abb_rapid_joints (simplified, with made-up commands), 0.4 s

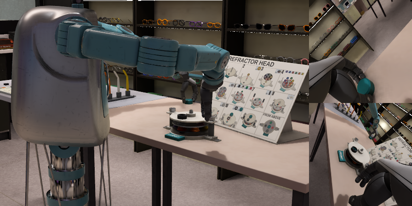R joints 88 53 -91 105 103 -52 -34, 458 -156 990, 0 0 -100, 20 98 0, 32, tips 15 23 125, 24 70 126, 6 70 125. L joints 82 60 -108 46 90 -28 25, 554 627 878, 0 0 -100, -87 -50 0, 36, tips 15 -19 124, 24 -72 125, 7 -69 125. Torso joints 342. Base. Camera 113 -1591 1340, 12 97 -21, 99 -12 0
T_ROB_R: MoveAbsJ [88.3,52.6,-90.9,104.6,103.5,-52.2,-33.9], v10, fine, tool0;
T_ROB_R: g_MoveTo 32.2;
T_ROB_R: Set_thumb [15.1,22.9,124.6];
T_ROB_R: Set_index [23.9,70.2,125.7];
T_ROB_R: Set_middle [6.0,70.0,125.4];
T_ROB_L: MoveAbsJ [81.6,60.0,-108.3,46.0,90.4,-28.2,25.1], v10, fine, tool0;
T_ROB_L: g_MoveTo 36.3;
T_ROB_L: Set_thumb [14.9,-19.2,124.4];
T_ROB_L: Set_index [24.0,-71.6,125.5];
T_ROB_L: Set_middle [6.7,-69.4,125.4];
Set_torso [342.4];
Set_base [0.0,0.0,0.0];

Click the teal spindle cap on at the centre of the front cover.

T_ROB_R: g_MoveTo 32.4;
T_ROB_R: Set_thumb [14.9,23.4,124.9];
T_ROB_R: Set_index [23.9,70.5,125.8];
T_ROB_R: Set_middle [6.0,69.9,125.4];
T_ROB_L: g_MoveTo 17.8;
T_ROB_L: Set_thumb [16.2,-37.9,121.2];
T_ROB_L: Set_index [23.4,-61.5,123.5];
T_ROB_L: Set_middle [6.0,-63.1,123.1];
Set_base [-0.1,0.1,0.0];
